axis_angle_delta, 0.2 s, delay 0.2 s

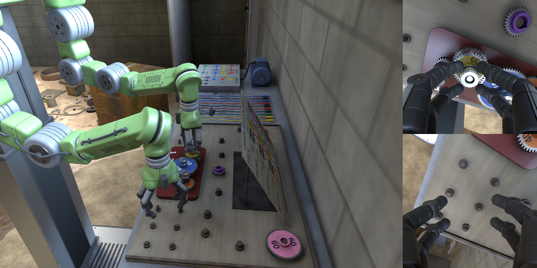R 471 -236 89, 0 0 -100, 87 50 0, 59, tips 18 -38 146, 18 38 147, -18 38 147, -18 -38 147. L 507 48 97, 0 0 -100, 35 -94 0, 16, tips 19 16 147, 18 -16 147, -18 -16 147, -18 17 147. Base. Camera 653 -767 656, -11 84 -53, 99 11 -4

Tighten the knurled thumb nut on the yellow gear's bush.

right gripper: 5.9; thumb: 0.0 0.0 0.0; index: 0.0 0.0 0.0; middle: 0.0 0.0 0.0; ring: 0.0 -0.1 0.0
left position: 0.0 -0.1 0.0; rotation: 0.00 0.00 1.00 56.0; gripper: 1.6; index: 0.0 0.0 0.0; middle: 0.0 0.0 0.0; ring: 0.0 0.0 0.0
base: 0.0 0.0 0.0
